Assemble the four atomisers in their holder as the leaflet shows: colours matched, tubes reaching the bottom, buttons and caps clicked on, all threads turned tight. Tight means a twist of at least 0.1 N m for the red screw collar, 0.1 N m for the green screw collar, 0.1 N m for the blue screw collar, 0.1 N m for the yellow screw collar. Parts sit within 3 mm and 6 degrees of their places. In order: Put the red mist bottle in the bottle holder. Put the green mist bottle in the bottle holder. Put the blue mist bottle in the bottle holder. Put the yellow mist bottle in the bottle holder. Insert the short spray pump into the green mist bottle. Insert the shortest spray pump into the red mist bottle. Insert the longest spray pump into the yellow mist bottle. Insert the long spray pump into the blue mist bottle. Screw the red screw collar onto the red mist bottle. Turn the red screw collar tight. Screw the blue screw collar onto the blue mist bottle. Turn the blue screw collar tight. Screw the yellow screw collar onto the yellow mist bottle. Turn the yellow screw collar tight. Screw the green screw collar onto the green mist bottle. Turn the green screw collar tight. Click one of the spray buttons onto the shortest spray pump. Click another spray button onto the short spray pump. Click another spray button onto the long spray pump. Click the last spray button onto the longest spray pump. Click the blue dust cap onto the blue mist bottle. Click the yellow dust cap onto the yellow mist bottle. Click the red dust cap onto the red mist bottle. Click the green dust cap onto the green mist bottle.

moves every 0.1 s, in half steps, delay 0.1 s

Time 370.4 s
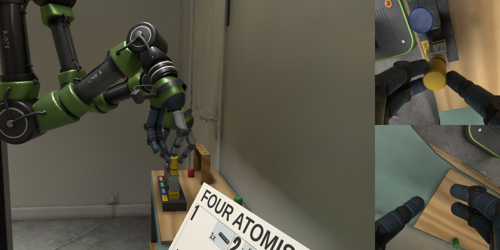C509 R490543440500600500431500572028t500477645i512522646m488522647e404533455 L493565501495600501598505480017t500517645i512483646m488483646e407528549

L497506501t500494498i500505498m500505498
L497510501t500496499i500504499m500504499
L497510501m500503499
L497510501
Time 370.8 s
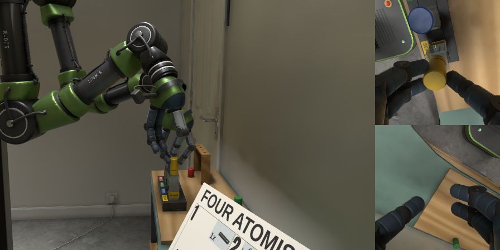C509 R490543440500600500431500572028t500477645i512522646m488522647e404533455 L493566501495600501598505480017t500517645i512483646m488483646e407529549

L497512501m500504499
L497512501t500494498i500505498
Lm500505499
Li500505498
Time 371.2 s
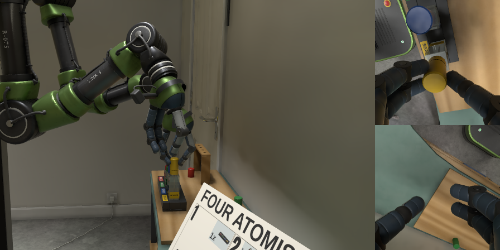C509 R490543440500600500431500572028t500477645i512522646m488522647e404533455 L493567501495600501598505480017t500517645i512483646m488483646e407529549

L497506503t500493497i500506498m500506498
Lt500492497i500507498m500507498
hold
Lt500486495i500512496m500512496
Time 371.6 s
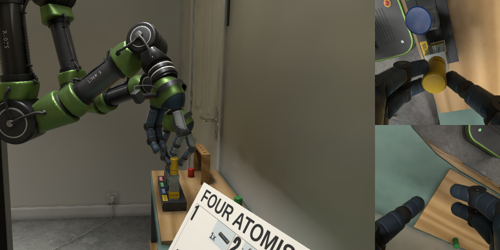C509 R490543440500600500431500572028t500477645i512522646m488522647e404533455 L493567501495600501598505480016t500516644i512483646m488483646e407529550

Lt500482492i500515494m500516494
Li500516494
L497508501
L496510501i500515495
L496512501
L495512503
